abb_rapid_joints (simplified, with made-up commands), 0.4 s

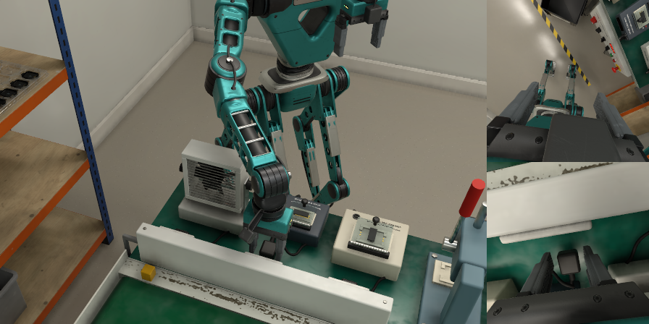R joints 82 31 -99 30 -83 77 43, 605 -394 802, 1 -1 -100, -70 -72 0, 50. L joints 116 9 -83 94 -63 98 -91, 345 -37 1094, 0 0 -100, 0 -100 0, 94. Torso joints 148. Camera 1281 -762 1741, -68 31 -66, 41 91 1
T_ROB_R: MoveAbsJ [81.6,31.3,-98.6,30.4,-82.8,76.7,43.1], v10, fine, tool0;
T_ROB_R: g_MoveTo 50.2;
T_ROB_L: MoveAbsJ [116.2,8.9,-83.2,94.1,-63.1,98.1,-91.1], v10, fine, tool0;
T_ROB_L: g_MoveTo 94.0;
Set_torso [147.7];

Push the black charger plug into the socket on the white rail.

T_ROB_R: MoveAbsJ [80.7,30.8,-98.5,29.3,-82.7,75.9,42.5], v20, fine, tool0;
